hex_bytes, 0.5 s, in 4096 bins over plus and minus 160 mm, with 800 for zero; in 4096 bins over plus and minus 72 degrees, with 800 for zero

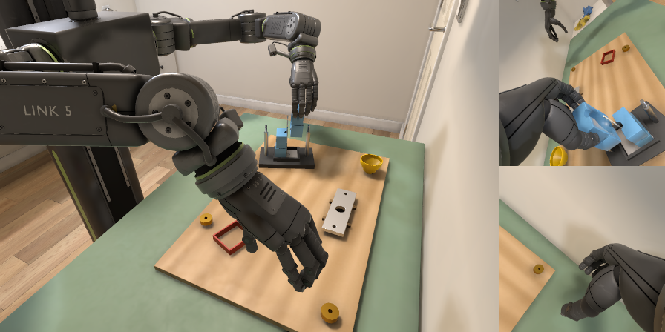R 24 290 233, 0 100 1, 90 1 -44, 58, tips 13 4 104, 18 74 105, 4 74 105, -10 75 102, -23 75 92. L 107 315 704, 0 100 -9, 8 9 99, 44, tips 12 -11 104, 18 -67 105, 3 -68 105, -10 -61 102, -23 -63 92. Base. Camera 1261, -2 57 82, 100 4 0

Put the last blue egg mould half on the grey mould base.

8008008008008008004858008008008008008008008008008008008008008008007FB82C9B2800800800A3F800800800800800800800800800800800800800800800800800800
